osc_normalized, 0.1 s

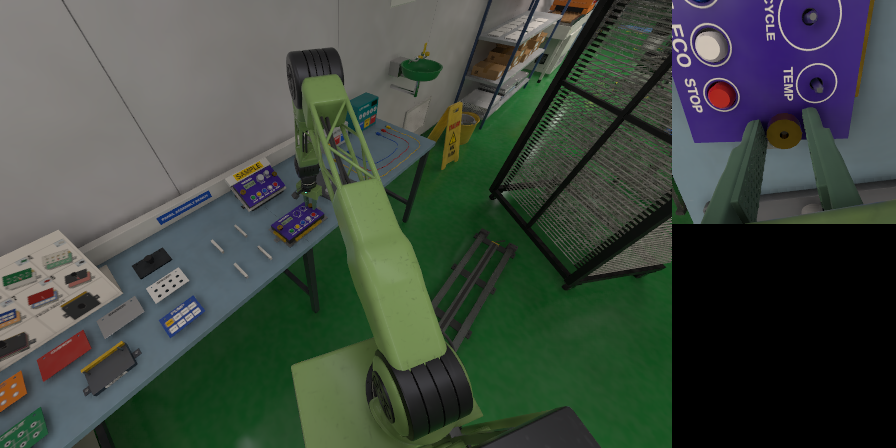R 903 17 37, 0 0 -100, 74 68 0, 32. Base. Camera 14 171 934, 63 -20 -75, -30 -95 0

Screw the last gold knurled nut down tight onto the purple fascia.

[-0.002, -0.002, 0.001, 0.000, 0.001, 0.249, 0.39, 0.000, 0.000, 0.000]
